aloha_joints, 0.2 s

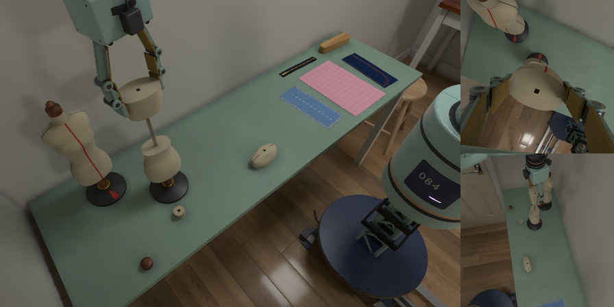R joints 41 39 86 0 55 -146, 672 -567 412, 0 0 -100, -97 -25 0, 100. Torso joints 221. Camera 838 -38 858, -39 -47 -80, -77 64 0
[0.722, 0.685, 1.498, -0.006, 0.960, -2.545, 0.57, 0.221]

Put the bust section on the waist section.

[0.722, 0.691, 1.504, -0.006, 0.947, -2.545, 0.51, 0.221]
